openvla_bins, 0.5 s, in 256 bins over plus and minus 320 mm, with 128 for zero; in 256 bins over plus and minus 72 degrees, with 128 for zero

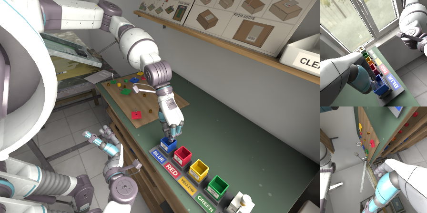R -242 99 640, -69 -72 7, 9 2 100, 119, tips 21 -14 152, 30 130 154, 6 130 154. L 38 117 668, 0 80 60, -56 -50 66, 0, tips 21 -44 153, 24 -71 155, 9 -55 78. Base. Camera 1395, 3 -77 -63

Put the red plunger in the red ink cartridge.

128 128 128 128 128 128 255 128 128 128 128 128 128 128 128 128 128 128 128 128 128 128 16 128 130 128 128 126 128 128 129 133 128 128 128
